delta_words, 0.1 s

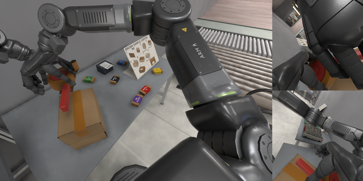R -304 275 266, -3 100 -9, -86 -7 -50, 86, tips 28 -28 116, 21 73 125, 4 73 126, -12 73 122, -28 74 109. L -348 322 387, 3 100 1, -79 3 -62, 96, tips 15 15 122, 20 -105 124, 4 -102 126, -11 -101 122, -27 -94 107. Base. Head -32 46. Camera 671, 1 73 68, 100 -1 0

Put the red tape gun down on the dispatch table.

R right 1 away 1 open 1t500500500i500500500m500500500r500499500l500500500 L left 47 down 21 near 26 ccw 4 tipleft 1 close 8t501454504i496522504m502517499r501505501l500499499 B500500500 E501500
